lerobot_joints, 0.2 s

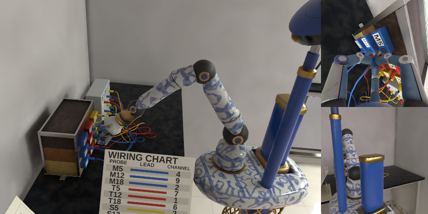R joints 9 27 -2 106 28 1 32, 675 -118 189, 70 -14 -70, 19 -91 37, 11, tips 0 -15 133, 11 6 131, -10 8 132. Torso joints 568. Base. Camera 595 962 990, -16 -85 -50, -99 15 7
{"j1.pos": 9.3, "j2.pos": 27.4, "j3.pos": -1.8, "j4.pos": 106.2, "j5.pos": 27.5, "j6.pos": 0.9, "j7.pos": 32.1, "grip.pos": 8, "thumb_x.pos": 0.0, "thumb_y.pos": -14.8, "thumb_z.pos": 132.5, "index_x.pos": 10.7, "index_y.pos": 5.9, "index_z.pos": 131.2, "middle_x.pos": -10.2, "middle_y.pos": 8.1, "middle_z.pos": 131.9, "t1.pos": 568.5, "forward.pos": 0.0, "left.pos": 0.0, "turn_left.pos": 0.0}

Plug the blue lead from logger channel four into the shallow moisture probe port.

{"j1.pos": 7.5, "j2.pos": 28.9, "j3.pos": -4.4, "j4.pos": 103.5, "j5.pos": 27.7, "j6.pos": 3.0, "j7.pos": 32.7, "grip.pos": 5, "thumb_x.pos": 0.0, "thumb_y.pos": -12.6, "thumb_z.pos": 131.3, "index_x.pos": 10.9, "index_y.pos": 5.8, "index_z.pos": 131.2, "middle_x.pos": -9.1, "middle_y.pos": 5.0, "middle_z.pos": 130.4, "t1.pos": 568.5, "forward.pos": 0.0, "left.pos": 0.0, "turn_left.pos": 0.0}
